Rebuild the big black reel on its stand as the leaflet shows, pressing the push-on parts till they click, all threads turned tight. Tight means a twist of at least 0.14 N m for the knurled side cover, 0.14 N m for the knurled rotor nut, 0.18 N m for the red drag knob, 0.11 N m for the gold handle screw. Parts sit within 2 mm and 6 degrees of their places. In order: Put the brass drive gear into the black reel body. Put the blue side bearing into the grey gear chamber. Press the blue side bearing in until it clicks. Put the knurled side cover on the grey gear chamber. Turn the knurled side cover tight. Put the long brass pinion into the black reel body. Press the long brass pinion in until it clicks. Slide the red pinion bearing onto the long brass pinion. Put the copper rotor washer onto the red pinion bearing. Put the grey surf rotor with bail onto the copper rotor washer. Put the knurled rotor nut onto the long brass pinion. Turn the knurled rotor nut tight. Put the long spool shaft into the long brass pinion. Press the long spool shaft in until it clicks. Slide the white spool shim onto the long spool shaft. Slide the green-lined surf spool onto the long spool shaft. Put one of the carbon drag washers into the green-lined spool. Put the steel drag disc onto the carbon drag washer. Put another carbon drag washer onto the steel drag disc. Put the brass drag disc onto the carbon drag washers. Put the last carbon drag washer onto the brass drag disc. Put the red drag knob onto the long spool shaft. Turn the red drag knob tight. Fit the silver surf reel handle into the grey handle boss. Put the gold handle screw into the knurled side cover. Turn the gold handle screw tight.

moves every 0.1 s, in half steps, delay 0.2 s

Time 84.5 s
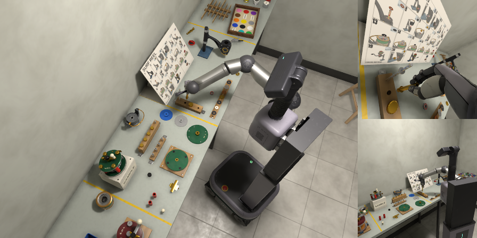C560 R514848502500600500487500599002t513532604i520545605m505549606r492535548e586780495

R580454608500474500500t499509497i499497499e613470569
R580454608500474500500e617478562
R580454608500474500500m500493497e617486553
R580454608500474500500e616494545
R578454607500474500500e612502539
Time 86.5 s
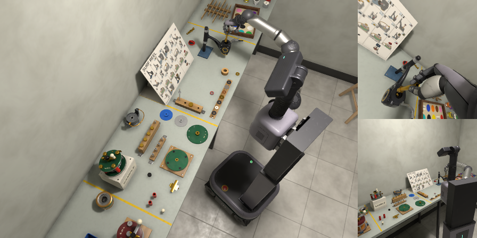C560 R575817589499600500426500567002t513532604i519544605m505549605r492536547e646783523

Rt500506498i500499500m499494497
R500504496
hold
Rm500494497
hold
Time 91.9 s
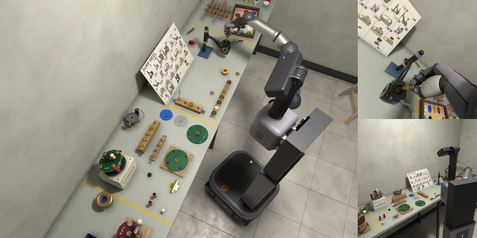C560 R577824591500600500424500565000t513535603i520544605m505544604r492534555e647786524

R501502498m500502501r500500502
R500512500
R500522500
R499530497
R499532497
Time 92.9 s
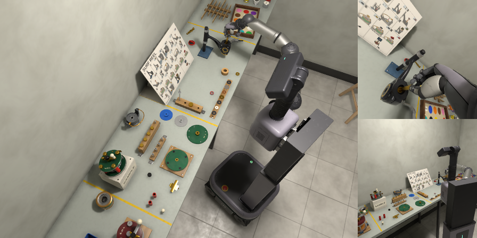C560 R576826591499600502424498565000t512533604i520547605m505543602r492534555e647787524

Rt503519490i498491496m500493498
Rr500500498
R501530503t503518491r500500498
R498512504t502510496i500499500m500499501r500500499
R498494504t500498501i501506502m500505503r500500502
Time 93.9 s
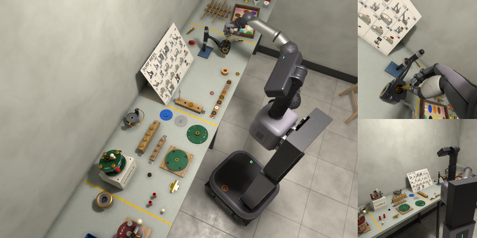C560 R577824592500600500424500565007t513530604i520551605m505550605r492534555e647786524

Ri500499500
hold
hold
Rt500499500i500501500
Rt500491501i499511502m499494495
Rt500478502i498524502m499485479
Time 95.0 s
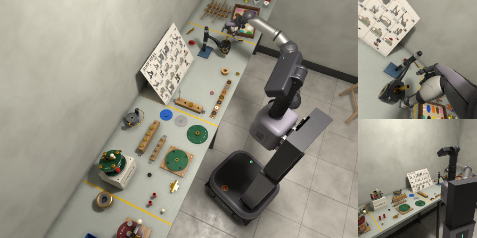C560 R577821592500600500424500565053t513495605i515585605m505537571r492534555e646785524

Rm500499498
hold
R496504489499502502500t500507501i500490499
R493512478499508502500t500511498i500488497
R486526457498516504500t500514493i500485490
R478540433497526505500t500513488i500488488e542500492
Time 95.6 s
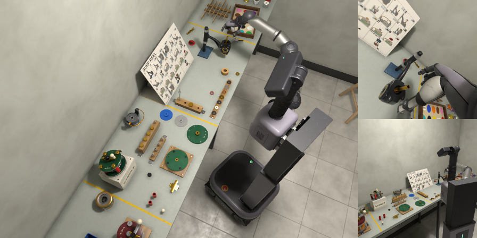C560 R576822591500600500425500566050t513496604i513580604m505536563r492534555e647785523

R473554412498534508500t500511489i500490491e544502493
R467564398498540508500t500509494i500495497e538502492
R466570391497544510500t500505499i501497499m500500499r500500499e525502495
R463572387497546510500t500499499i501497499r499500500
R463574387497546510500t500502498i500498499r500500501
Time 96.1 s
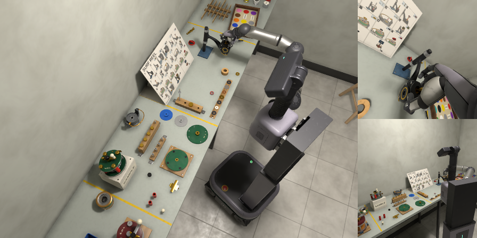C560 R572832577496600499439498579027t513512592i513566592m505536563r492534555e653785522

R463574387497546510500t500506497i500494498m500500499r500500499
R463574387497546510500t500499499i500499500m500500501r501500500
R463574387495546511500t500501500i500498500m500500501
R463572387495546511500i500502501r500500501e429506511
R462574389495546511500e416512511
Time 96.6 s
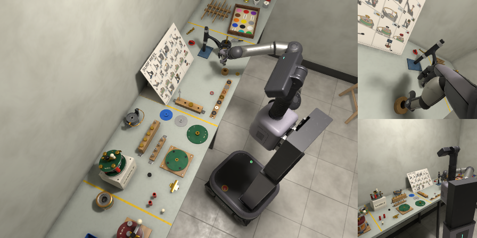C560 R565847554490599500467497594022t513514590i514562591m505536562r492534555e651784522

R462574389497546510500e406516508
R463574387497546510500e394520502
R464572390497544510500e386532496
R466568395497542510500
R472562414498534508500
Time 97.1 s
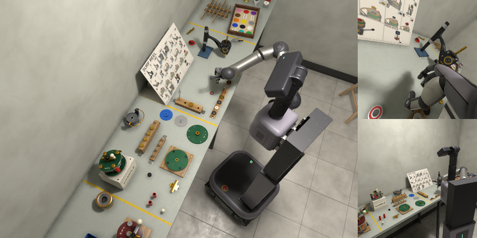C560 R557862532483599501498498600022t513515591i514563592m505536563r492534556e634786524

R482552439497524505500
R490538466499514502500
R495522484
hold
R499502497
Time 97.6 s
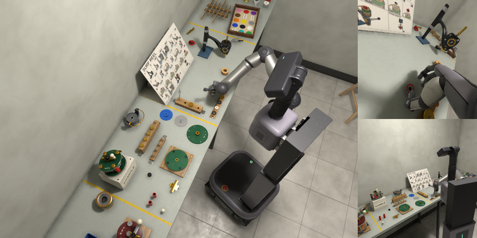C560 R553873518480598504517500598022t513515591i514563592m505536563r492534556e617793522

hold
hold
R501498498
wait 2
R501506498
R501514498
R501524498
R501526498
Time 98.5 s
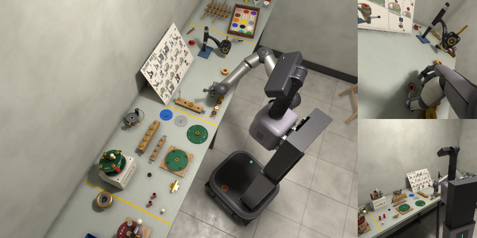C560 R553874518480598504518500598022t513515591i514563592m505536563r492534556e615793522

R499526497
R499522497
R499516497
hold
hold
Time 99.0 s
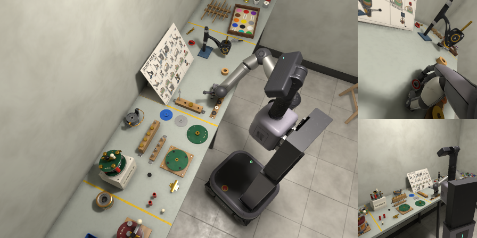C560 R553879518480598504518500598022t513515590i514563591m505536563r492534556e614796522

Ri499500500
Rt501504500i500495500
hold
Rt501504501
Ri500496501
Rt500503501i500496501
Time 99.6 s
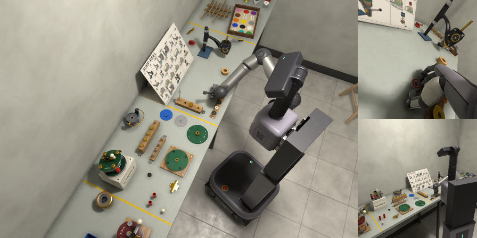C560 R553879518479598504518500598018t514518590i514560591m505536563r492534556e614796522

Ri500496501
Rt500503500i500495500
Rt500499500i500499500
Rt500503500i500497499m500500499r500500499
Rt500507498i501494497m500500497r500500497
R500504500500500500500t501509498i502492497
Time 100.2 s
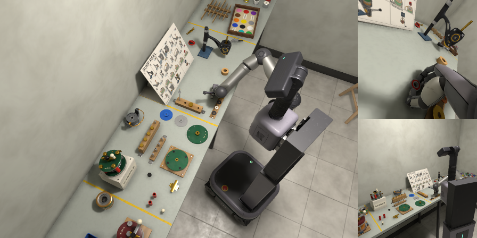C560 R553879518479598504518500598013t514519590i515555591m505536563r492534556e614796522

Rm500500497
Rt501509498i502490496m500500497r500500498
Rr500500498
Rm500500497r500500498
hold
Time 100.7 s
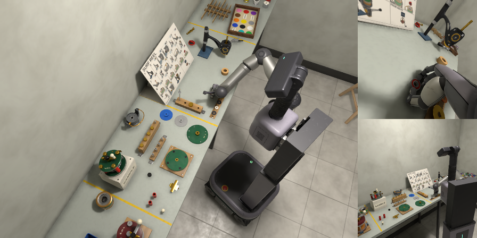C560 R553879518479598504518500598012t515522590i515555591m505536558r492534552e614796522

Rm500500497r500500498
hold
R499502502
R500488500m500501498r500501498
R502470505e516486504
R507446526500492500500e543470508
R517428551500484500500t500505498i500492497r500501499e570462513
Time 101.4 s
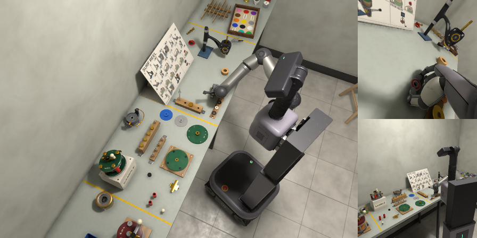C560 R553878518479598504518500598012t515522591i515555592m505537553r492535548e614795522

R527418579500474500500t500503498i500495498e600456515
R534414600500470500500r500501499e622458512
R538414611500466500500e625468505
R539414614500466500500e622478499
R539414614502464501500
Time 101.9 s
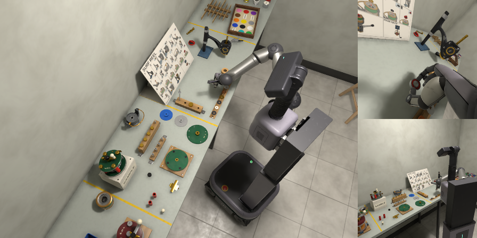C560 R557865531479598501504500600012t515522591i514556592m505537553r492536547e628789524

R539412614502464501500t499504498i501493497
R538414616502464501500t499502499i501494498
R538414616503464499500t499503499
R536414615503464499500
R536412615503464499500t500504498i501493497
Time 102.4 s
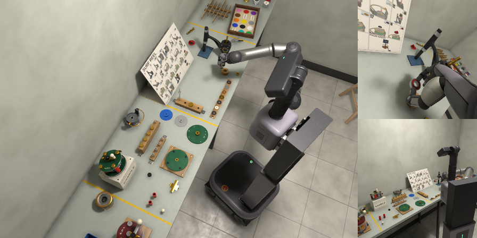C560 R565848554479598495480500598012t514522591i514556592m505537553r492536547e650786523

R536412615500464500500t500505498e513504497
R538414616500464500500t500506497i501492496e496508503
R538418611500464500500t501507497i502491496
R533424602503466499500t501508497i502490496
R525448578503472499500i502489495
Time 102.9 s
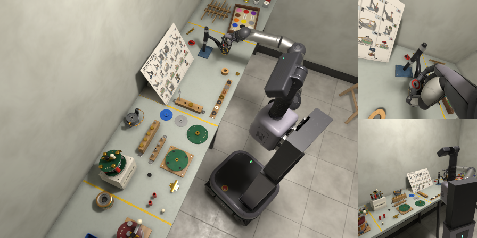C560 R572830578481598490457501590012t514522591i514556592m505537553r492536547e656786522

R518474554502482501500
R511494528502490501500
R505498512t500507497i502491496
Rt499504498i501494498
Rt500503498i501495498
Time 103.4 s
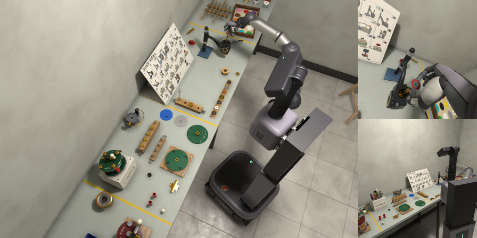C560 R576823592482598488444500583012t515522591i514555592m505537553r492536547e649787524

R499498497
hold
Rr500500501
hold
hold
R499508497
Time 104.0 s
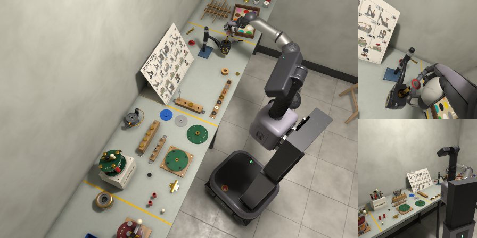C560 R576823592482598488443500582012t515522590i515556592m505537553r492536547e649787524

R499518497
R501526498
R500526500
R501522498
R501516498
R499510497
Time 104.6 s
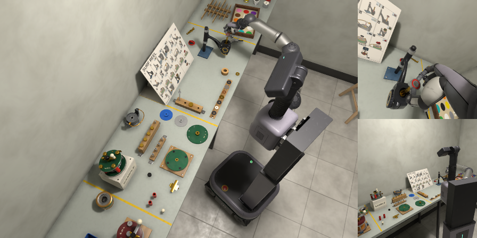C560 R576826592482598488443500582012t515522590i515556592m505537553r492536548e649788524

R499506497
hold
R499500497
hold
hold
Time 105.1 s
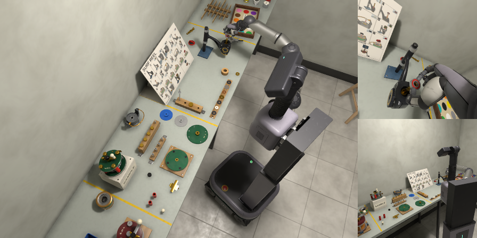C560 R576829592482598488443500582012t515522590i515556592m505537553r492536548e649789524

R499508497
R499520497
R499536497
R501544498
R501548498
R501546498t499502499m500500501
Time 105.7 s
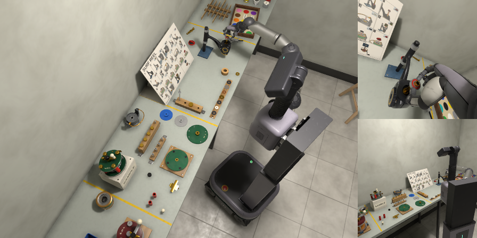C560 R576833592482598488443500582012t515522590i515556592m505537553r492536548e650790524

R499536497
R499528497i500496498
R499516497t500501500i500498500m500500499
Rt500499500i500501500m500500499
Rt500498500i500502500
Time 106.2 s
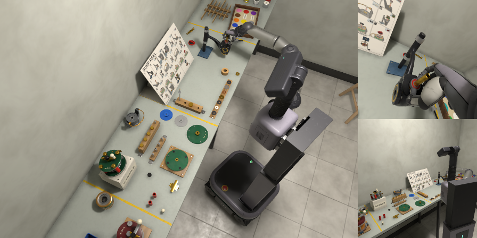C560 R576841592482598488443500582012t514522591i514556592m505537554r492536548e650792525

Rt500496500i500503500
Rt500496500i500504500
Rt500496500i500504500
Rt500497500i500504500
hold
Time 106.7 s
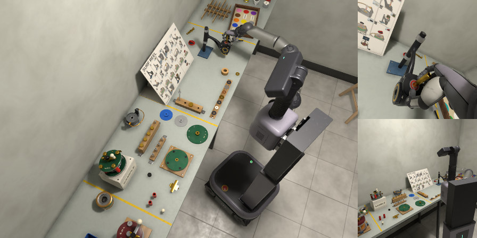C560 R576842592482598488443500582017t514518590i514559592m505537553r492536548e650793525

Rt500498500
hold
Ri499501501
Rt499501500i499499500m500499510r500498508
Rt500504500i500496499m500499508r500498506
Rt500507499i501494498m500500503r500499502
R499490497t500507499i501494498m500500497
R499472497t499499501i499503501m500500503r500500502
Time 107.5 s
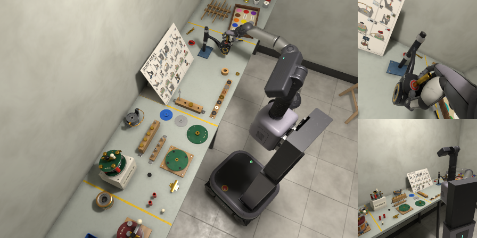C560 R576842592482598488443500582019t514516590i514560591m505536559r492534553e650793525

R499440497t499495501i499507502e498486499
R499406497e495476497
R498390486e501470494
R497394467t500499500
R496430437500502500500
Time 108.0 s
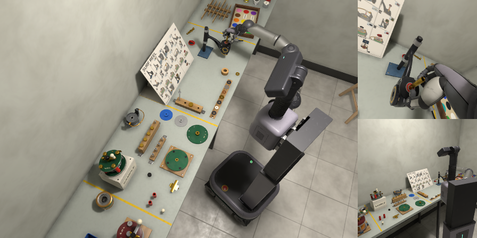C560 R576835592482598488443500582019t513517590i514562592m505536562r492534555e650791524

R494486410501504498500
R494536389
R492568379500504500500
R491580377497504501500
R489584376497506501500e547530490
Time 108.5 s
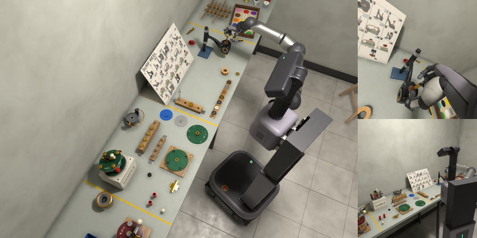C560 R576824580483598489445500583021t513516590i514563592m505536563r492534555e657786522

R489584376
R491584377500506500500
R491584377
R491584377500504500500
R490584378500504500500
